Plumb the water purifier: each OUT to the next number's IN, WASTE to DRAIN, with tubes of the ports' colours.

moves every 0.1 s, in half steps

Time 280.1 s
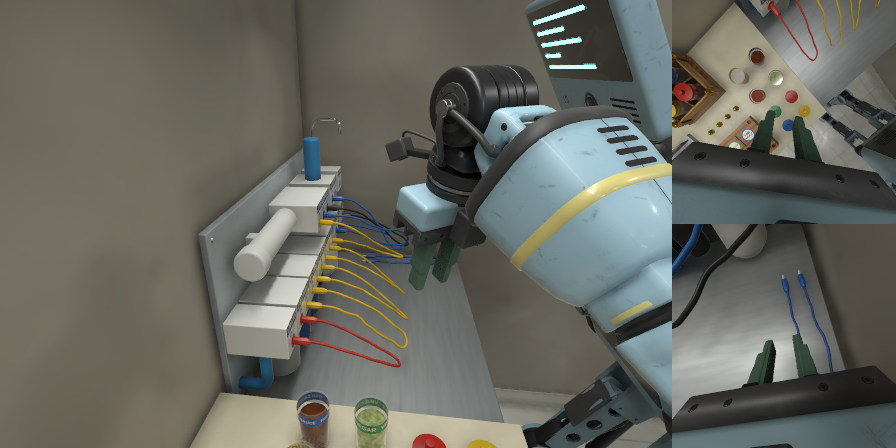C521 R569646562435575511516500599026e672570543 L526558351489597523590500543026e565548283

R458566522500500502500e407484529
R440542522
R424522521
R416510520
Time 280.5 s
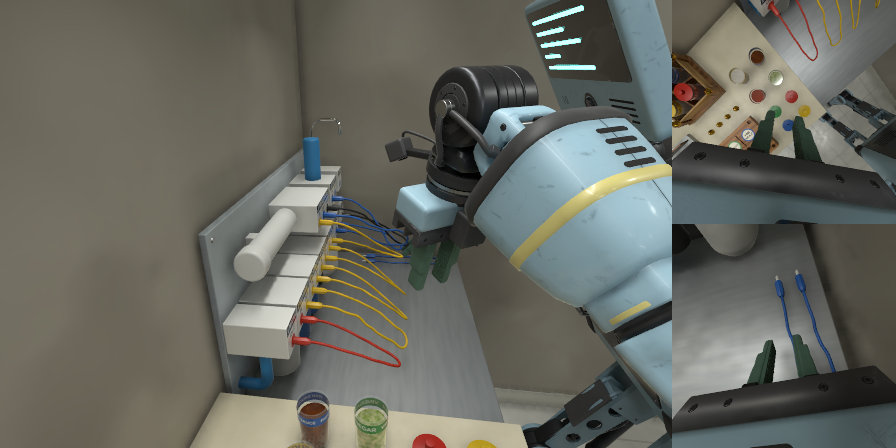C521 R556657567434574510516500599026e652568547 L526558351489597523590500543026e565548284

R414506520
R416504520
R435502515
R458502510
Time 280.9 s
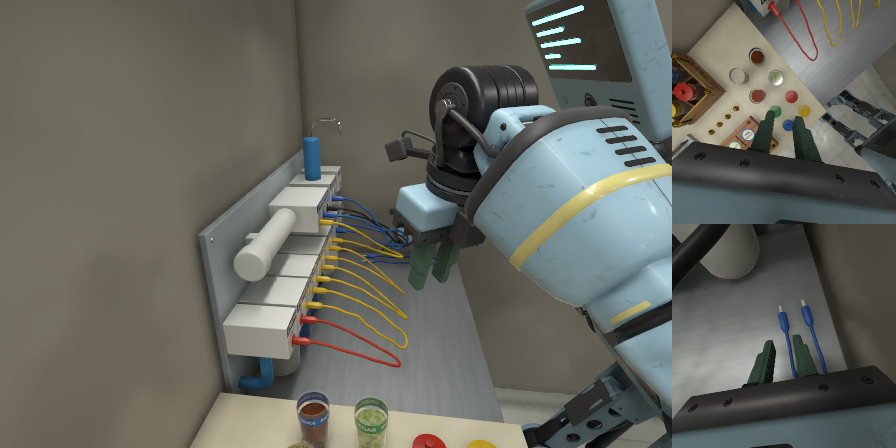C521 R539658570434574510516500599026e635571547 L526558351489597523590500543026e565548283

R481502507
R492500503
hold
hold
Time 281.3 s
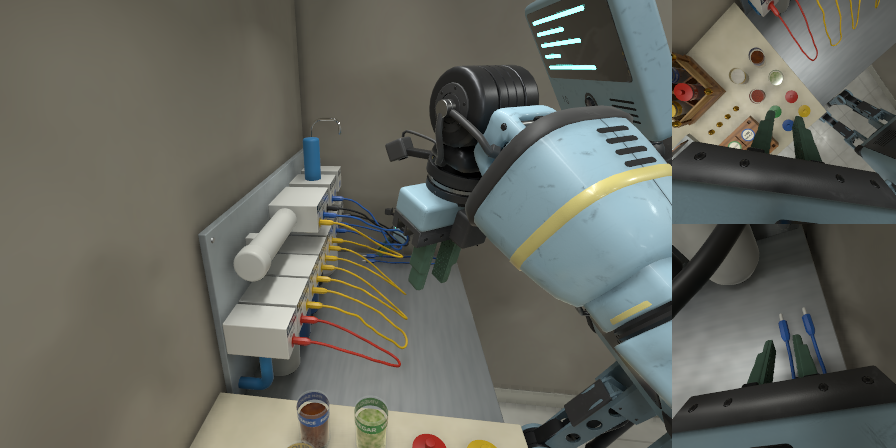C521 R536658571434574510516500599026e632571547 L526558351489597523590500543026e565548283

R485512504501498504500
R467526505501494506500
R461536506501494506500
R467538505501494504500
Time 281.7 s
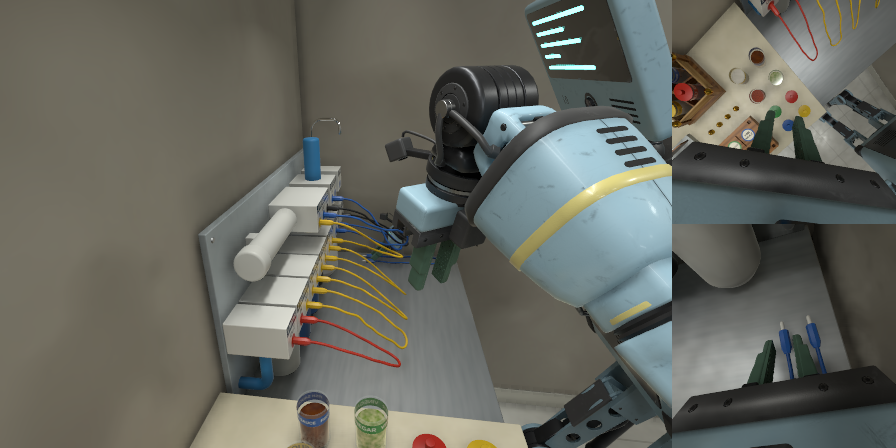C521 R530664572431572509512500599026e627578545 L526558351489597523590500543026e565548283

R479528503
R492518503500500502500
R496506501
hold
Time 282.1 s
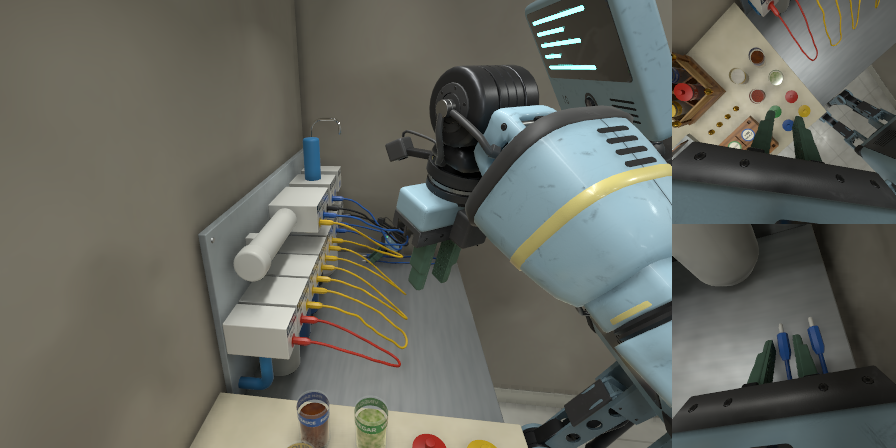C521 R528667572430571508512500599026e625584543 L526558351489597523590500543026e565548283

R500500500
R500500500500500500475
hold
R500500500
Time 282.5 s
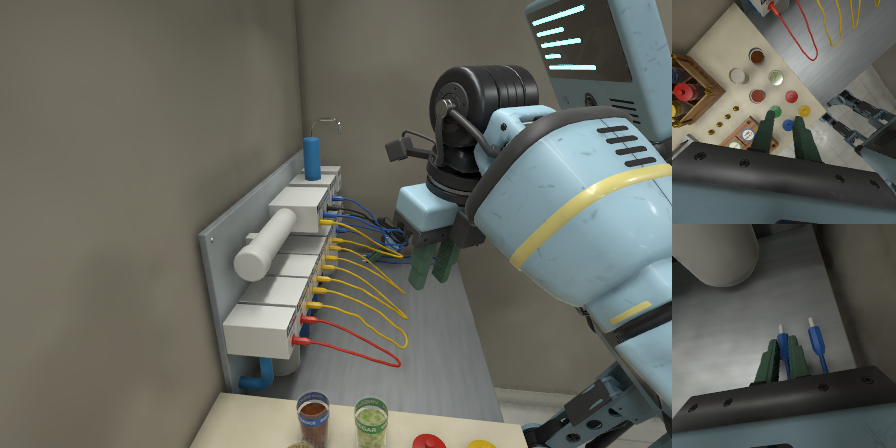C521 R528667572430571508512500599014e625584543 L526558351489597523590500543026e565548283

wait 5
R500498500
hold
hold
hold
R515492494500498498500
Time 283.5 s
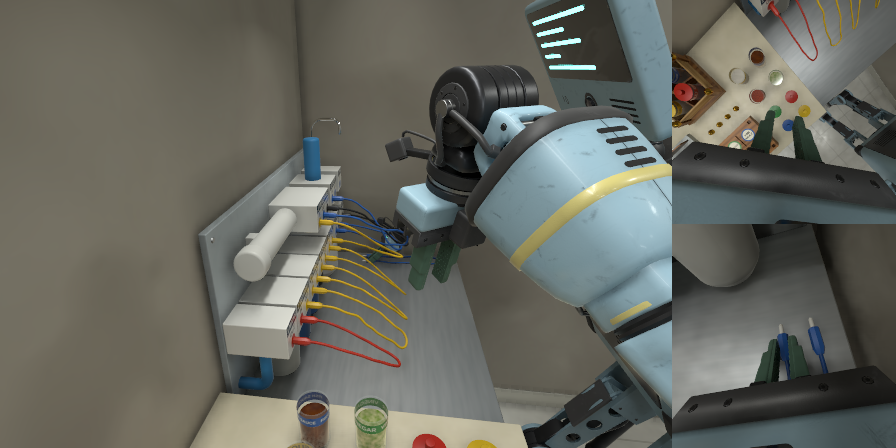C521 R528667572430571508512500599014e625584543 L526558351489597523590500543026e565548283

R534486487
R558486476501494496500
R576490463499490492500
R585490458499488490500
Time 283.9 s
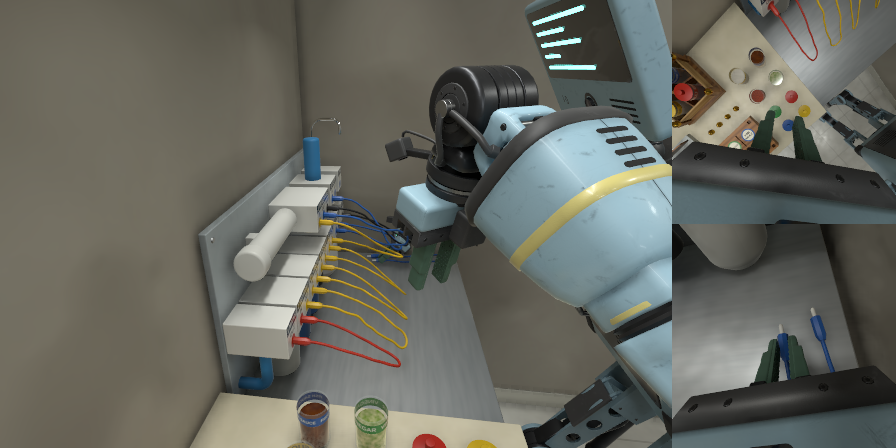C521 R539664567432573506508499600014e634576546 L526558351489597523590500543026e565548283

R581486457499488490500
R570474462499492490500
R559458468500496488500
R544440476500500486500
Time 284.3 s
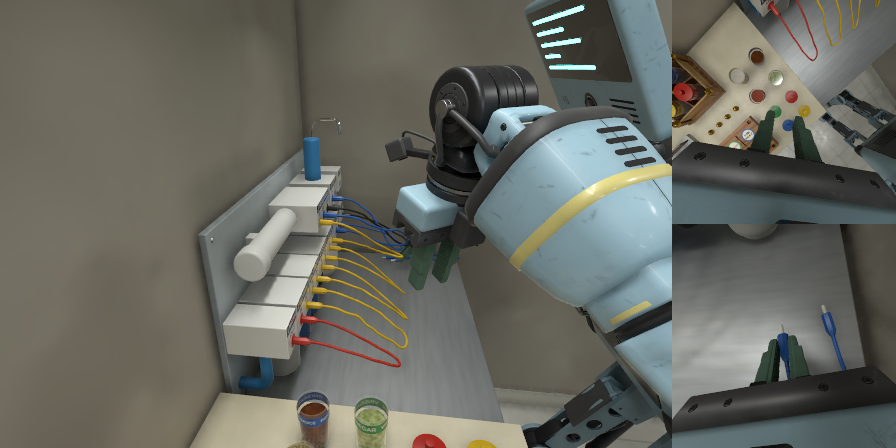C521 R555659559438579502501499600014e649569548 L526558351489597523590500543026e565548283

R531424482500504486500
R520414485500506488500e554488492
R514410486503506490500e548496493 Le496506501
R509408483507506491500e537496495
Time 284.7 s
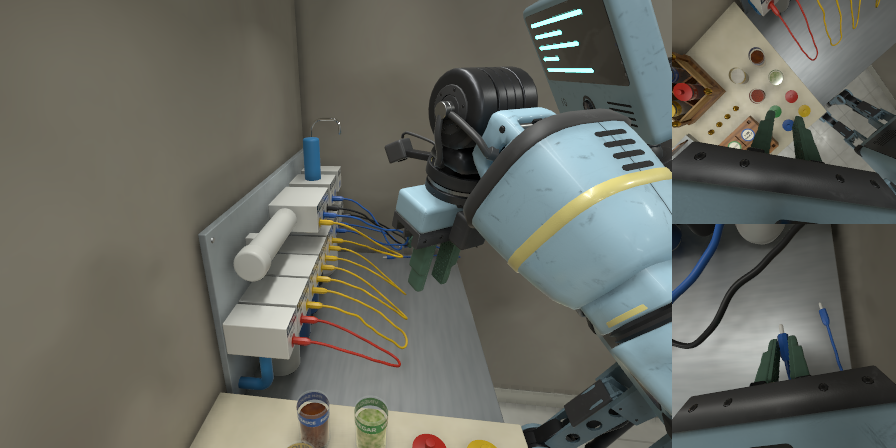C521 R561641556446584505505498600014e662566546 L526558351489597523590500543026e564549284

R503406482513506496500e525494496
R497410477520504499500e517496496
R494412473526502502500e508500497
R490410470530502504500
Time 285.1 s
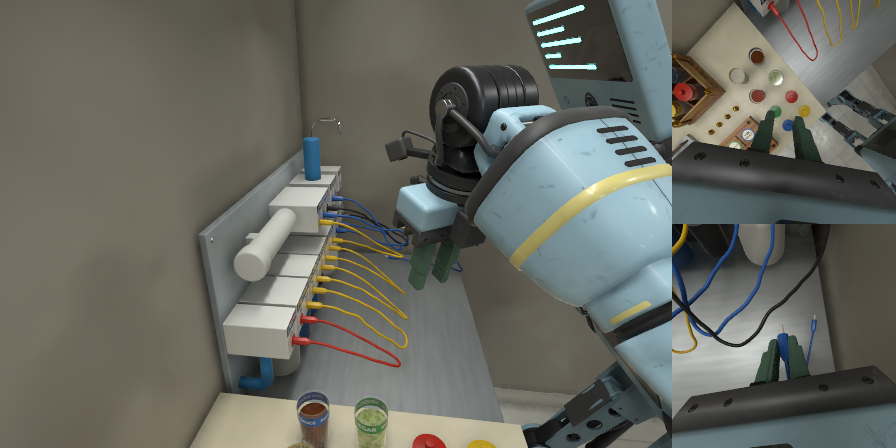C521 R561621551447583518508483598014e666565545 L526558351489597523590500543026e565548284

R488410470532502505500
R487410468532500505500
R487408468532498505500
R487408468534498505500
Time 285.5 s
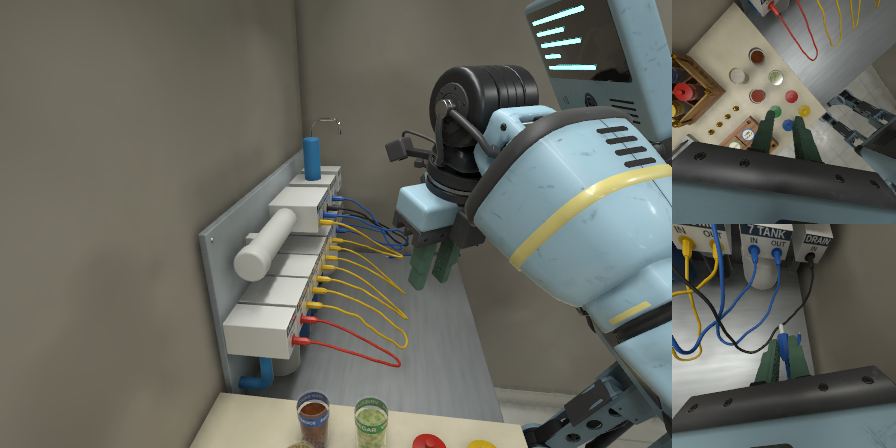C521 R558601544444574537510461592014e663564546 L526558351489597523590500543026e565548284

R487408466534498505500
R487410466534498503500
R489408466532498503500
R489408466532498503500
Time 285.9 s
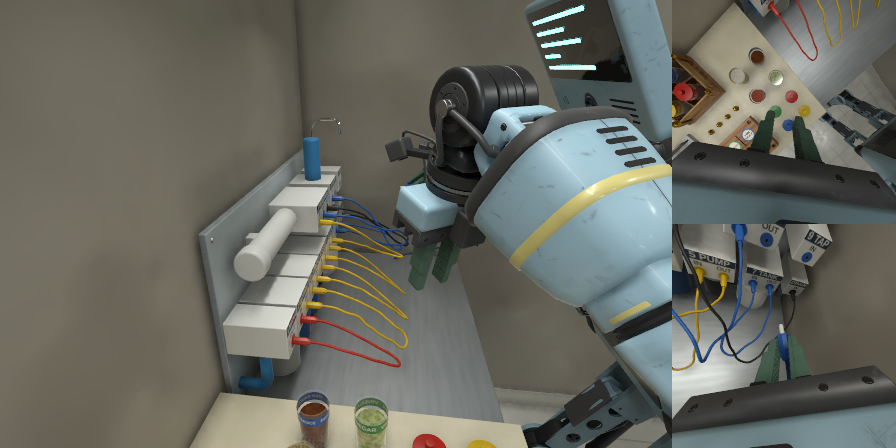C521 R556581536442561554510440579014e652562548 L526558351489597523590500543026e565548284

R487408466534498503500
R487408466534496501500e429474500
R487408466532496501500e432466494 Le500496498
R489408466532496501500e435462490 Le498500500
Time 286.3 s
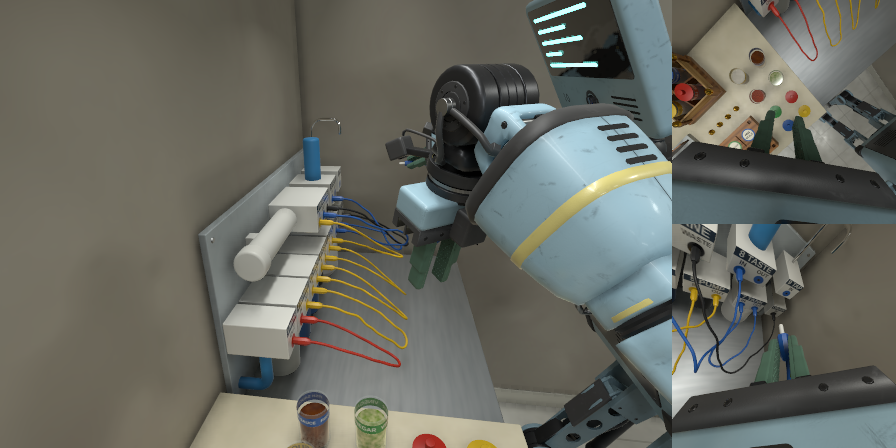C521 R553560528439545565509422562014e637556547 L526557351489597523590500543026e565548283

R489416466530496500500e438466485
R492432473524498500500
R495454481516498500500
R497474492508498501500 L500496500500500502500
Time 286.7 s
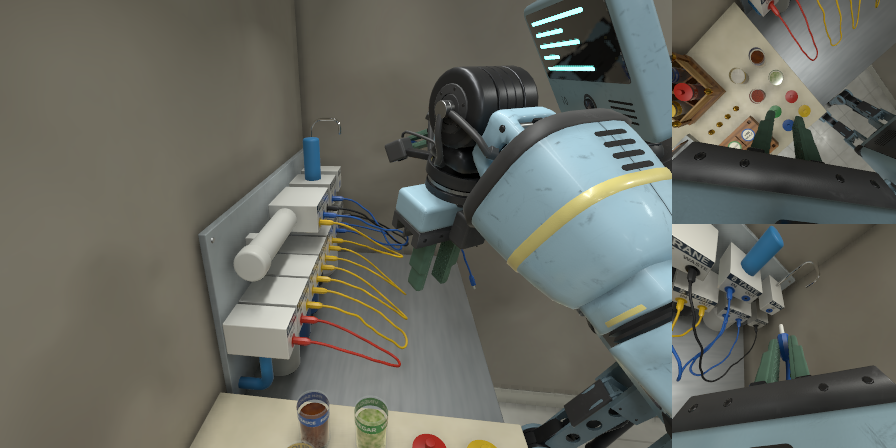C521 R552545522438533571508412547014e626550545 L526558351489597524590500543026e564549284

hold
hold
hold
hold
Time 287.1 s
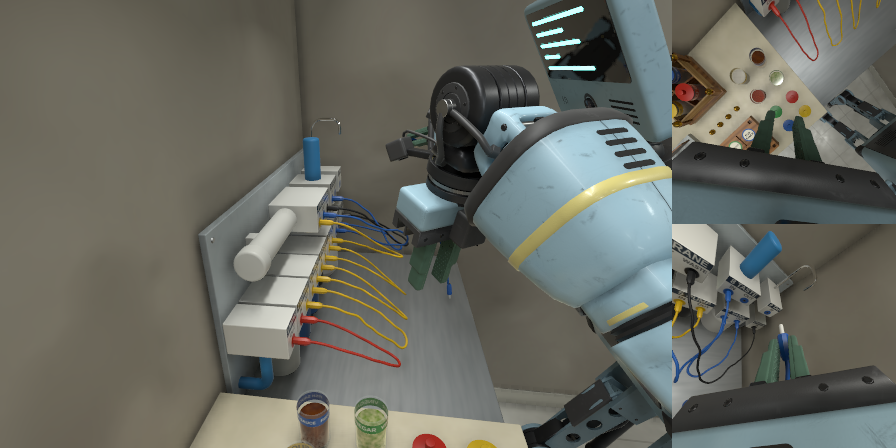C521 R552545522437532571508412546014e626550545 L526558351488597523590500543026e564549284

hold
hold
hold
hold
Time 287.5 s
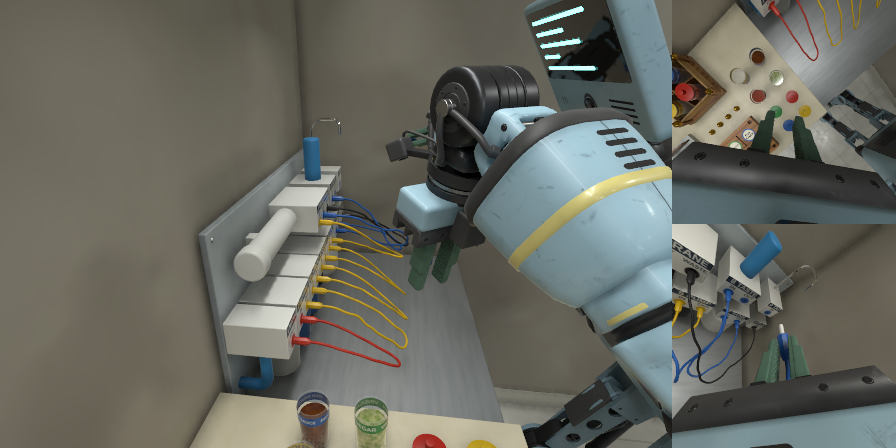C521 R552545522437532571508412546014e626550545 L526558351488597523590500543026e564549284

hold
hold
hold
hold
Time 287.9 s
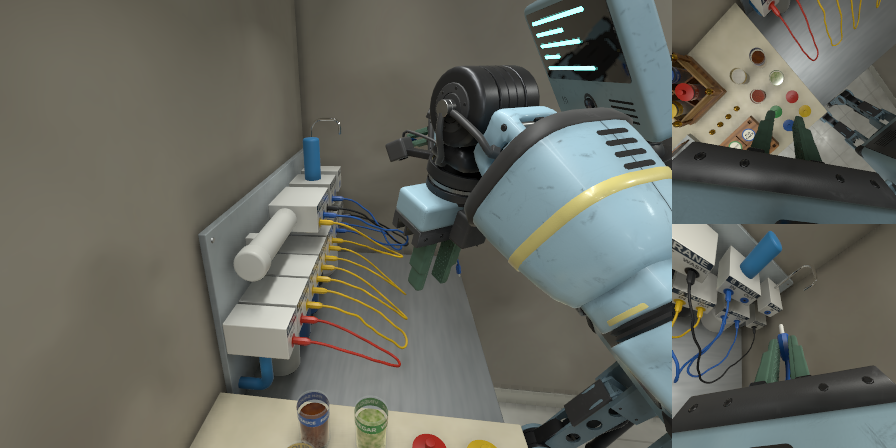C521 R552545522437532571508412546014e626550545 L526558351488597523590500543026e564549284

hold
hold
hold
hold
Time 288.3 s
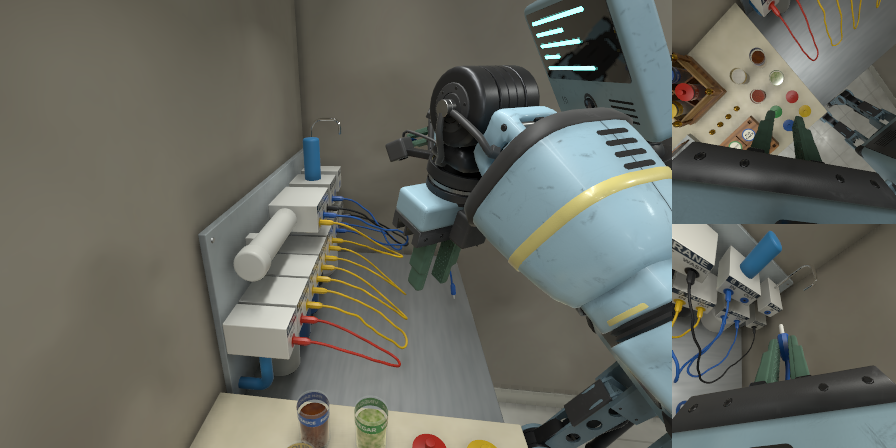C521 R552545522437532571508412546014e626550545 L526558351488597523590500543026e564549284

hold
hold
hold
hold
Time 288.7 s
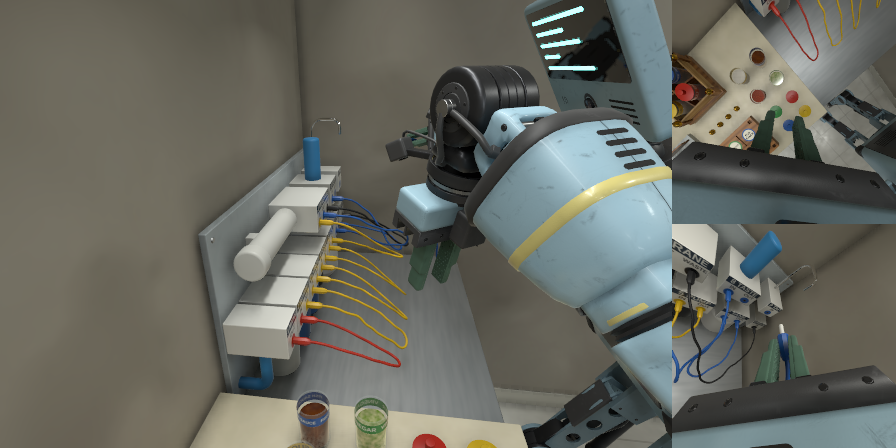C521 R552545522437532571508412546014e626550545 L526558351488597523590500543026e564549284

hold
hold
hold
hold
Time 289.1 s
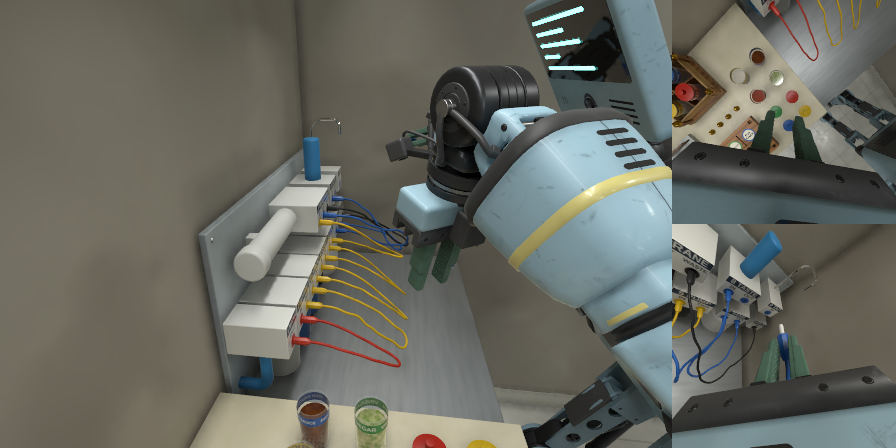C521 R552545522437532571508412546014e626550545 L526558351488597523590500543026e564549284

hold
hold
hold
hold
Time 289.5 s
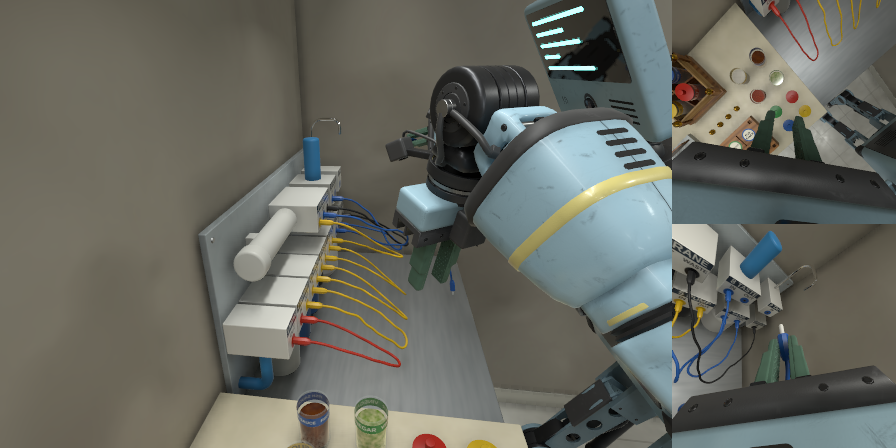C521 R552545522437532571508412546014e626550545 L526558351488597523590500543026e564549284

hold
hold
hold
hold
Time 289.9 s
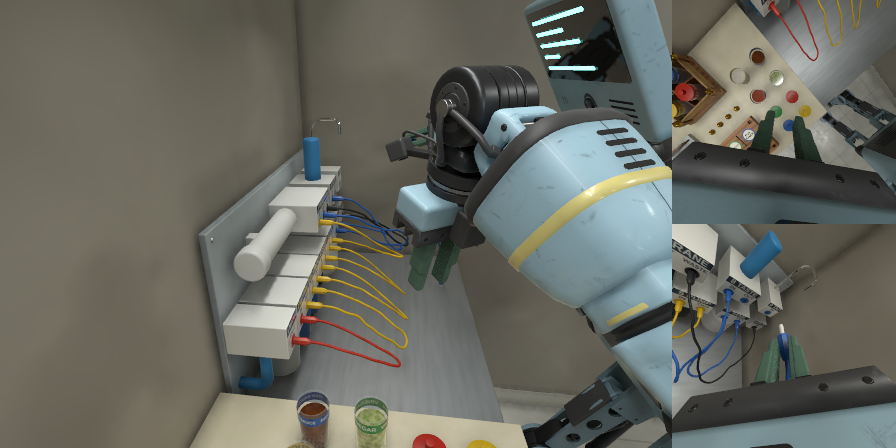C521 R552545522437532571508412546014e626550545 L526558351488597523590500543026e564549284

hold
hold
hold
hold
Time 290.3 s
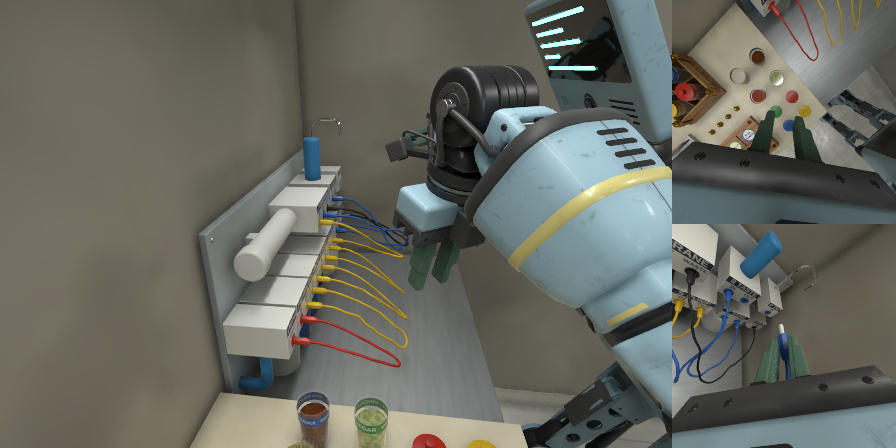C521 R552545522437532571508412546014e626550545 L526558351488597523590500543026e564549284

hold
hold
hold
hold
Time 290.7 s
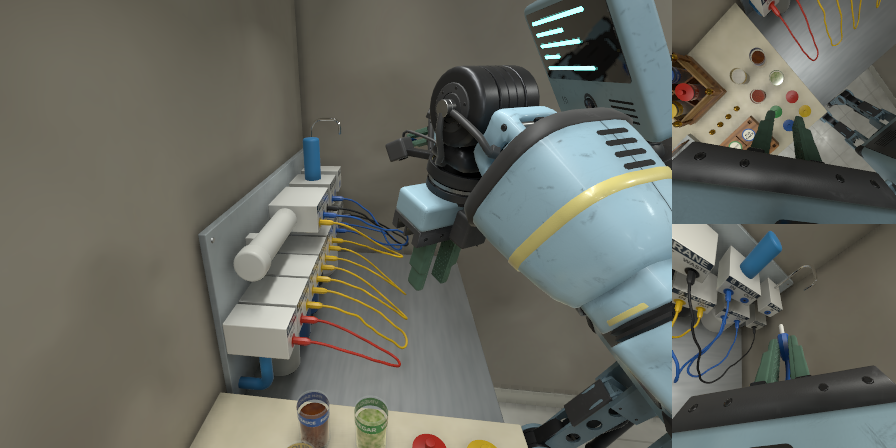C521 R552545522437532571508412546014e626550545 L526558351488597523590500543026e564549284

hold
hold
hold
hold
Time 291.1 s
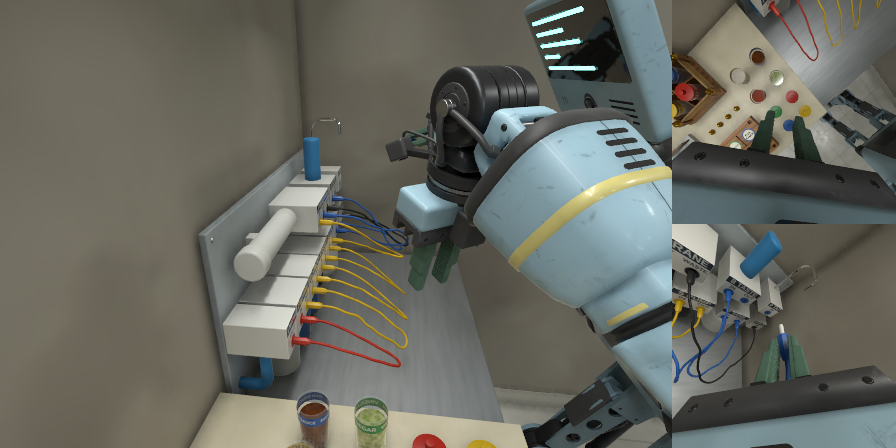C521 R552545522437532571508412546014e626550545 L526558351488597523590500543026e564549284

hold
hold
hold
hold
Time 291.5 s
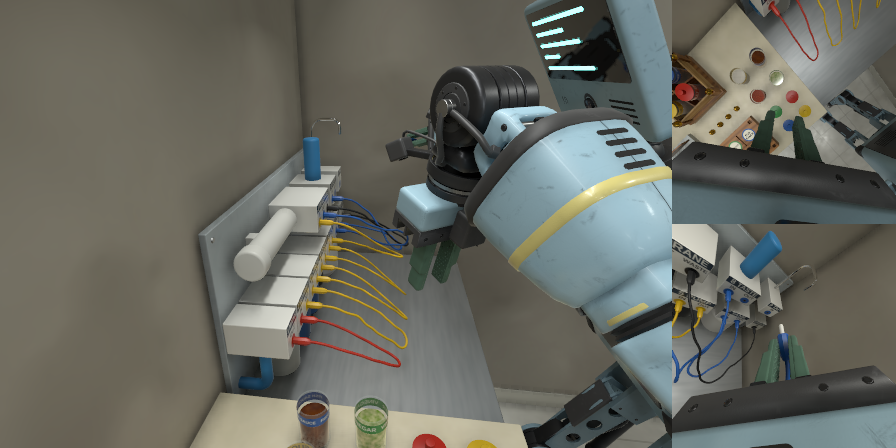C521 R552545522437532571508412546014e626550545 L526558351488597523590500543026e564549284

hold
hold
hold
hold
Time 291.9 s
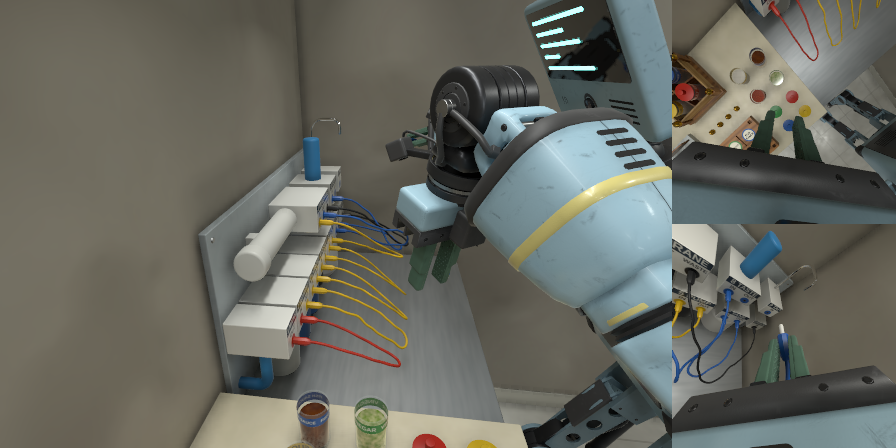C521 R552545522437532571508412546014e626550545 L526558351488597523590500543026e564549284

hold
hold
hold
hold
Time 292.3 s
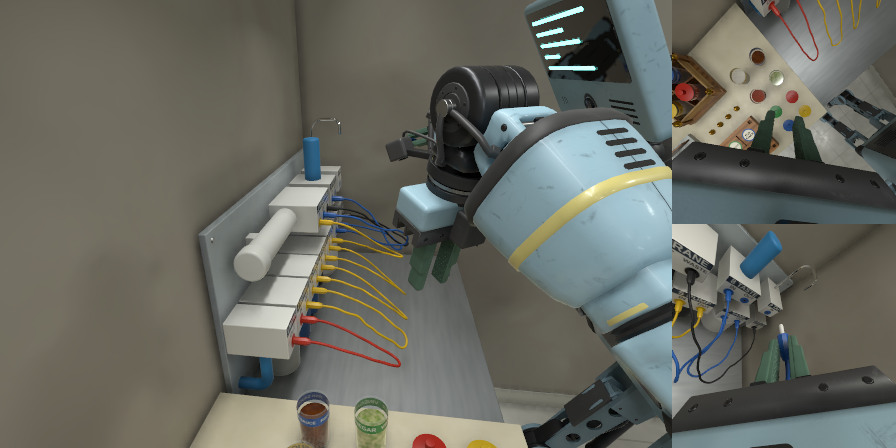C521 R552545522437532571508412546014e626550545 L526558351488597523590500543026e564549284

hold
hold
hold
hold
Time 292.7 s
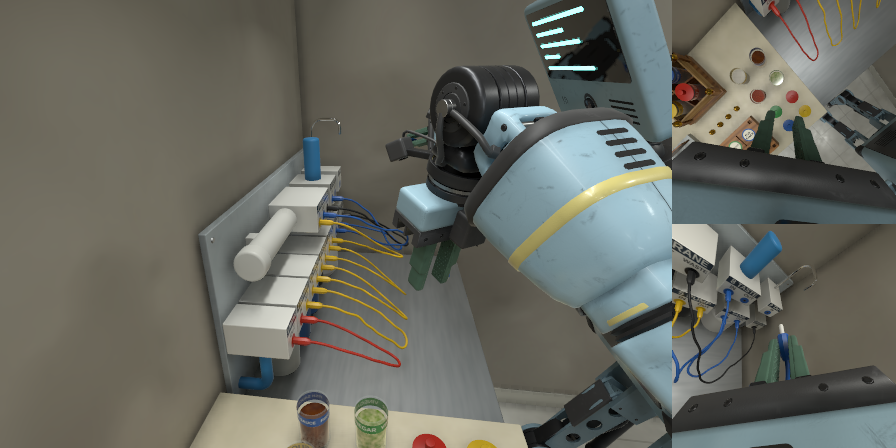C521 R552545522437532571508412546014e626550545 L526558351488597523590500543026e564549284

hold
hold
hold
hold
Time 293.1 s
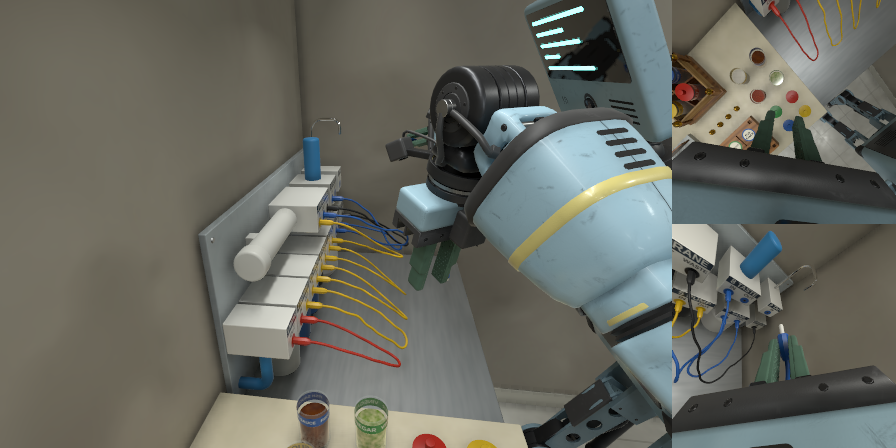C521 R552545522437532571508412546014e626550545 L526558351488597523590500543026e564549284

hold
hold
hold
hold
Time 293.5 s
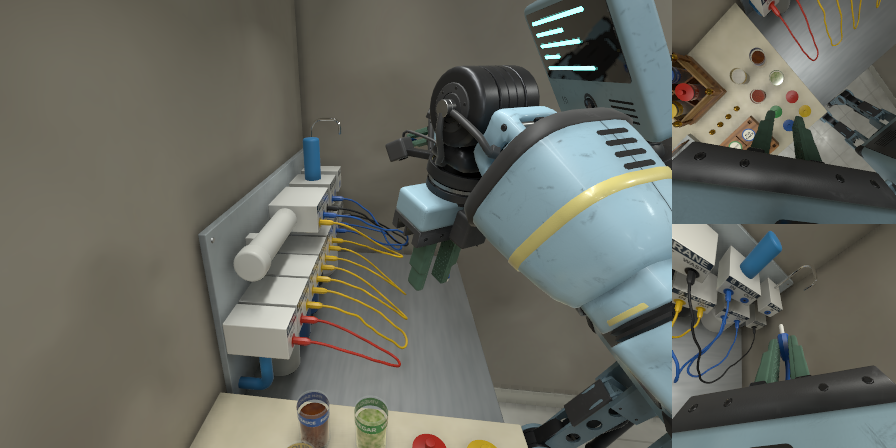C521 R552545522437532571508412546014e626550545 L526558351488597523590500543026e564549284

hold
hold
hold
hold
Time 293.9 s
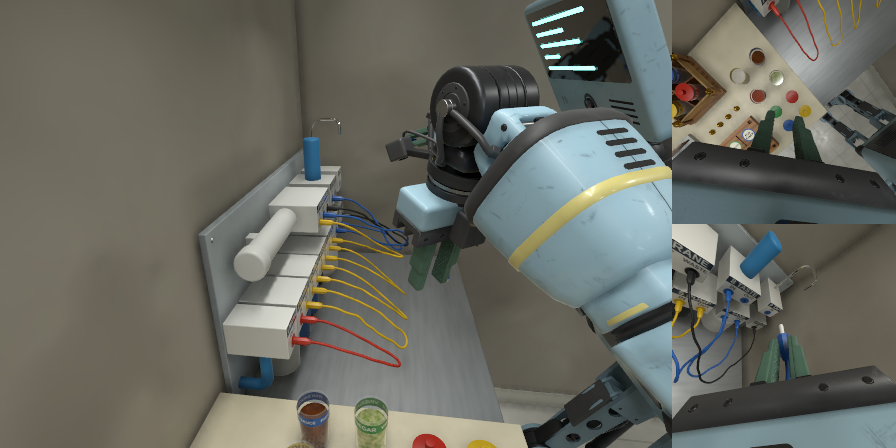C521 R552545522437532571508412546014e626550545 L526558351488597523590500543026e564549284

hold
hold
hold
R492514513
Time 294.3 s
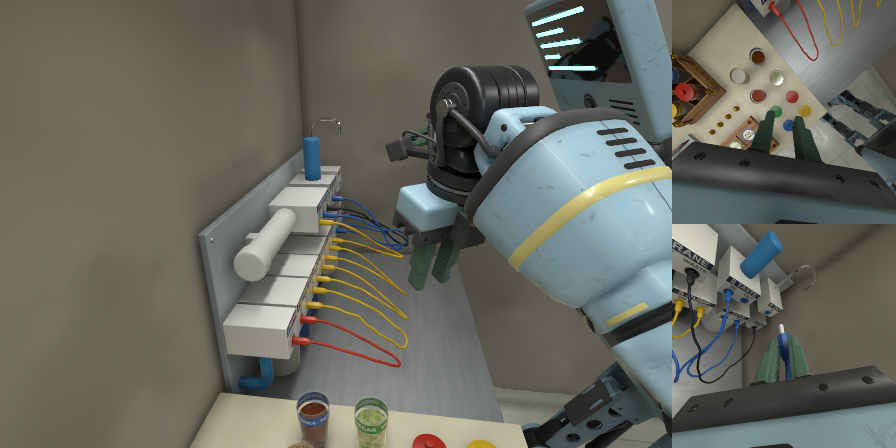C521 R552545522437532571508412546014e626550545 L526558351488597523590500543026e564549284

R484530526502500498500
R474546541
R468556552504502499500
R463560557
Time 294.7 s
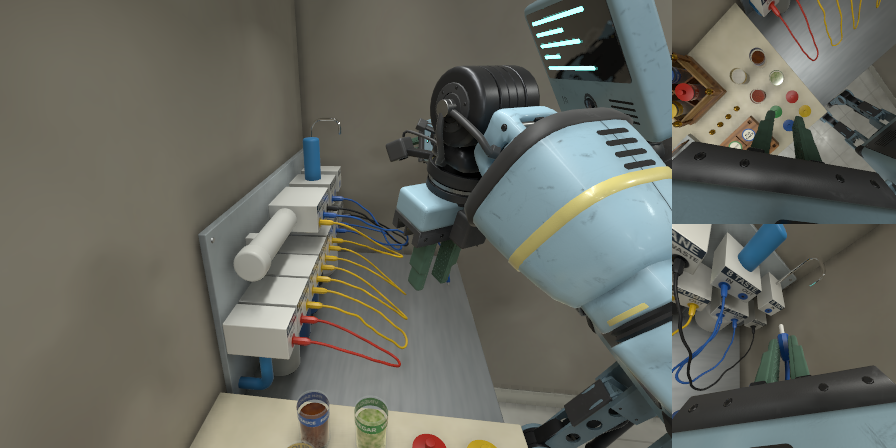C521 R546554530438531572507411545014e630555546 L526558351488597523590500543026e564549284

R459560557504500499500
R459560557504500499500
R457558556504500499500
R455556556
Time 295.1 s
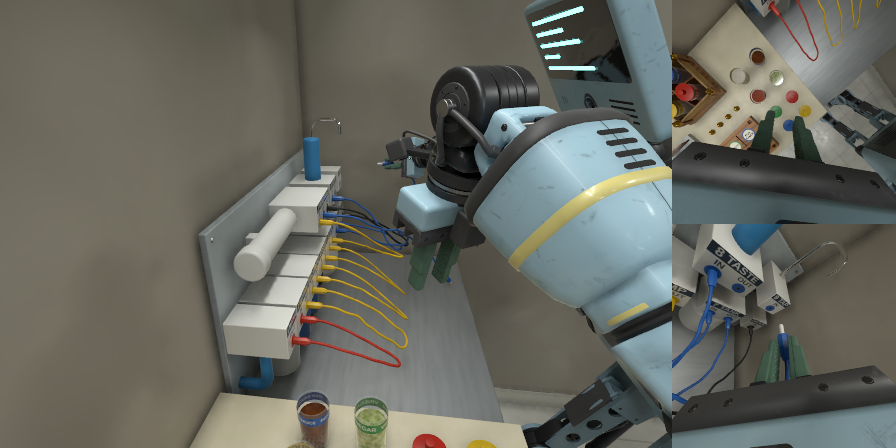C521 R537567543439530574507409542014e633560547 L526558351488597523590500543026e564549284

R455556558504502499500e496506501
R455554558
R453548558504500501500
R451550560504500499500
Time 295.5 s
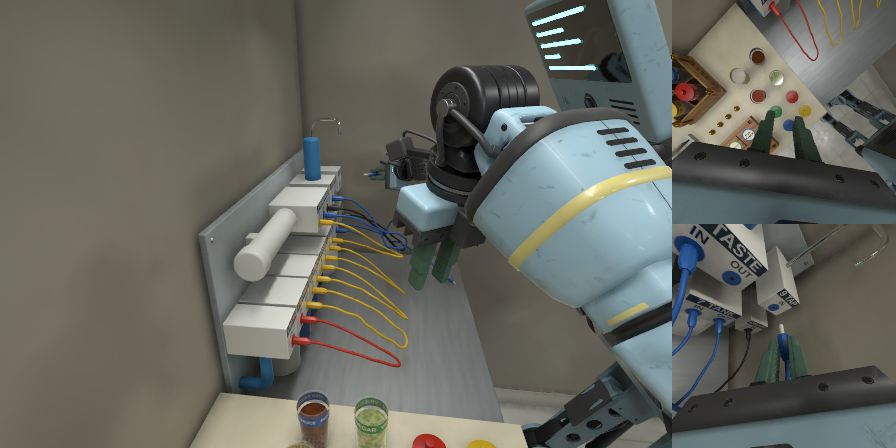C521 R527578556440528575506408539014e630562547 L526558351488597523590500543026e564549284

R451546562504502499500
R449542561
R449536559502500498500
R459526547504500499500
